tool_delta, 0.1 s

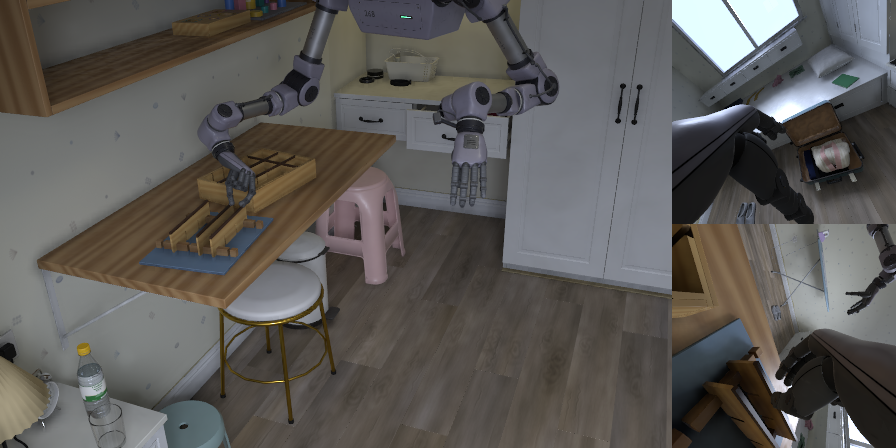R -312 784 1765, -18 80 -57, 97 5 -24, 16, tips 15 31 124, 22 62 125, 5 62 125, -11 40 66, -27 37 60. L 258 658 1486, -6 100 -4, 17 5 98, 96, tips 15 12 123, 26 -105 124, 5 -106 125, -16 -106 122, -40 -102 103. Base. Camera 1757, -2 44 90, 100 4 0

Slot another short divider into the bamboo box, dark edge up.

R503500504500500500500t501499500i500500501m500500500r500500499l500500500 L500500500 B500500500
